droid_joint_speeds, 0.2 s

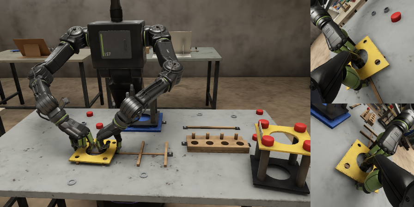R joints 60 22 -67 61 92 -64 -60, 550 -62 819, 0 0 -100, 7 100 0, 36, tips 15 19 125, 24 70 126, 6 70 126, -10 40 66, -22 39 59. L joints 67 17 -77 51 105 -65 -72, 559 54 819, 0 1 -100, 7 100 1, 37, tips 15 -19 124, 23 -71 125, 6 -70 126, -10 -40 66, -21 -39 59. Torso joints 432. Base. Camera 1350 310 1359, -92 -8 -39, -8 100 -3

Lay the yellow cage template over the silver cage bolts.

[0.00, 0.00, 0.00, 0.01, 0.00, 0.00, 0.00, 0.79, 0.005, 0.054, -0.007, 0.001, -0.010, -0.003, 0.000, -0.017, -0.008, 0.000, 0.004, -0.007, 0.004, 0.000, -0.011, 0.00, 0.00, 0.00, 0.00, 0.00, 0.00, 0.00, 0.62, 0.000, 0.011, 0.000, 0.000, 0.014, 0.000, 0.000, -0.009, 0.000, 0.000, 0.000, 0.000, 0.000, 0.000, 0.000, 0.000, 0.000, 0.000, 0.00]
